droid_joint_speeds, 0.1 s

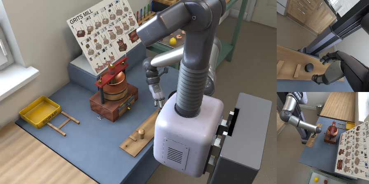R joints 114 90 33 98 -66 -82 -135, 263 -367 835, 0 -1 -100, -71 71 -1, 44, tips 13 11 105, 20 67 105, 5 68 106, -8 34 56. Torso joints 815. Base. Camera -55 506 1795, 32 -65 -69, -90 -44 -1

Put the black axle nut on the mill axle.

[-0.14, -0.12, -0.12, -0.04, 0.05, 0.29, -0.16, 0.45, 0.000, 0.000, 0.000, 0.000, 0.000, 0.000, 0.000, 0.000, 0.000, 0.000, 0.000, 0.000, 0.000, 0.000, 0.000, 0.00]
